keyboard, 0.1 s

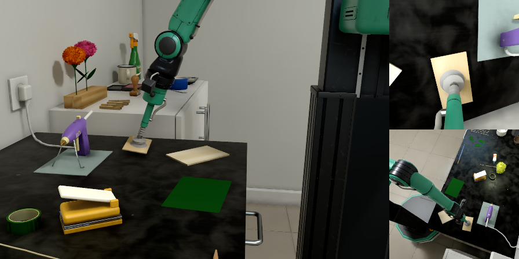R -144 303 972, -33 94 7, -94 -34 10, 0. Camera 313, 0 25 97, 100 -1 0

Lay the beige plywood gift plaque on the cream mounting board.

> r14
